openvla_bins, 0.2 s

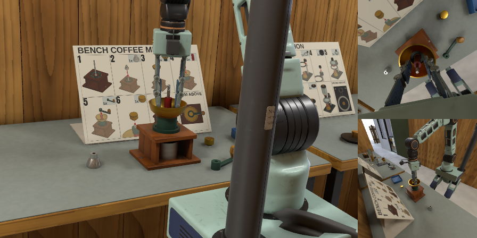R -29 -54 1251, -7 95 30, 99 4 11, 37. Base. Camera 506, 7 -95 -31

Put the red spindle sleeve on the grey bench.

128 128 128 128 128 128 27 128 128 128
